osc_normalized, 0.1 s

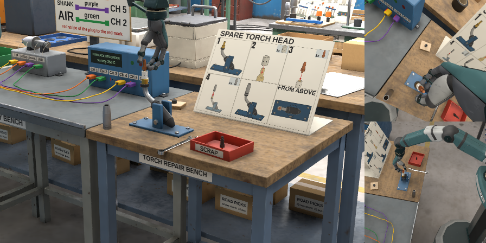R 607 -236 199, -55 24 -80, 73 -32 -60, 26, tips 15 26 124, 24 68 125, 6 67 125. Base. Camera -998 -1064 582, 87 38 -30, 40 -92 1

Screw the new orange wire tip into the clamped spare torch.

[0.002, 0.005, -0.003, 0.000, 0.000, 0.293, 0.44, 0.000, 0.000, 0.000, 0.000, 0.000, 0.000, 0.000, 0.000, 0.000, 0.000, 0.000, 0.000]
